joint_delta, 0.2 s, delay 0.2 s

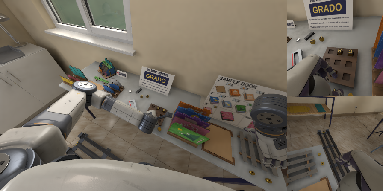R joints -22 119 4 139 -90 93 34, 298 -432 1007, 30 -27 -92, -86 -49 -14, 96, tips 15 -12 123, 21 106 124, 4 106 125, -13 107 122, -28 104 102. L joints 68 21 -108 120 23 -84 136, 411 -26 835, 1 -36 -93, -94 -32 11, 15, tips 15 -26 124, 15 -68 125, 7 -43 74, -10 -40 66, -21 -39 59. Torso joints 719. Base. Head 10 50. Camera 126 12 1426, 63 11 -77, 17 -99 0

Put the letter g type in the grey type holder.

R500500501500500500500500 L538534456511472644396501t500500500i500500500m500500500r500500500l500500500 B500500500 E499500
